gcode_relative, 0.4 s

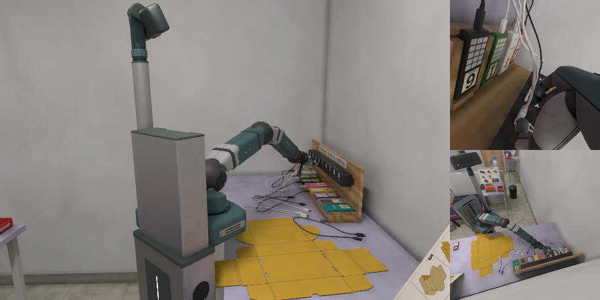R 920 98 151, 81 -47 -34, 50 86 0, 7, tips 17 31 105, 18 62 103, 7 43 70. Base. Camera -574 -740 580, 68 71 -20, 72 -69 -3

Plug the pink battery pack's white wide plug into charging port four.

G91 G1 X-11.3 Y15.6 Z20.7 A3.4 B5.1 C0.0 S18.1
M100 (thumb) 0.0 1.1 -0.8
M100 (index) -0.4 2.6 0.5
M100 (middle) 0.0 -0.2 2.8
M100 (base) 0.0 0.0 -0.1
